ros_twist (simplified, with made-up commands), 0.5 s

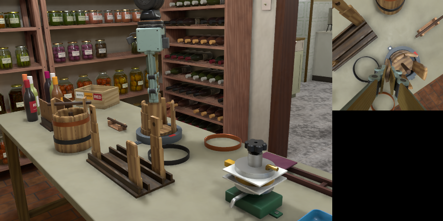R 891 266 967, -1 1 -100, 49 -87 -2, 11. Base. Camera 173 1146 1243, 58 -77 -28, -80 -59 -4

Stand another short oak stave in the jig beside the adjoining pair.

twist: {linear: {x: 0.001, y: -0.002, z: -0.014}, angular: {x: 0.00, y: 0.00, z: 0.01}}
gripper: {position: 0.000}
cmd_vel: {linear: {x: 0.000, y: 0.000}, angular: {z: 0.000}}
